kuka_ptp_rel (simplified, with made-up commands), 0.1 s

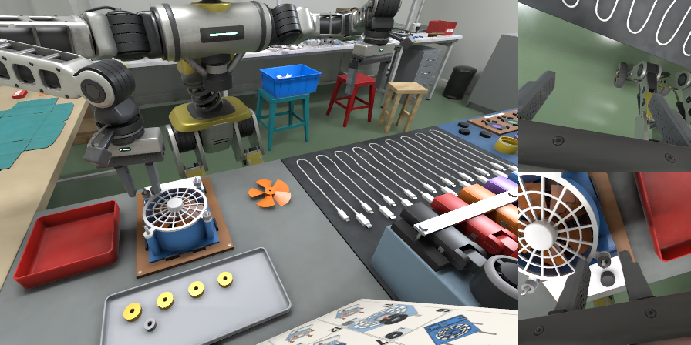R joints 108 72 -115 127 -90 81 -110, 340 -282 892, -1 0 -100, -27 -96 1, 36. L joints 124 100 -106 132 -83 106 -146, 266 381 972, 0 0 -100, 0 -100 0, 110. Torso joints 366. Base. Camera 789 -259 1223, -70 38 -60, 47 88 0

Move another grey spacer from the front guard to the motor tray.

R: PTP_REL {A1 -0.13, A2 -0.09, A3 -0.06, A4 -0.13, A5 -0.08, A6 -0.13, A7 -0.03}
L: PTP_REL {A1 -0.02, A2 -0.07, A3 -0.03, A4 -0.05, A5 0.00, A6 -0.03, A7 0.01}
